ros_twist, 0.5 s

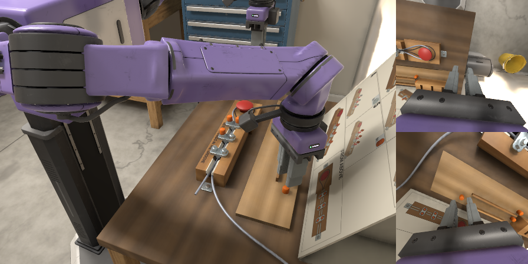R 594 -90 59, 0 0 -100, -64 77 1, 24. L 424 279 142, 0 0 -100, 1 100 0, 20. Base. Camera 623 -520 472, -36 71 -60, 91 42 -5

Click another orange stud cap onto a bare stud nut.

right_twist: {linear: {x: 0.000, y: 0.000, z: -0.015}, angular: {x: 0.00, y: 0.00, z: -0.02}}
right_gripper: {position: 0.024}
left_twist: {linear: {x: 0.000, y: 0.000, z: 0.000}, angular: {x: 0.00, y: 0.00, z: 0.00}}
left_gripper: {position: 0.020}
cmd_vel: {linear: {x: 0.000, y: 0.000}, angular: {z: 0.000}}
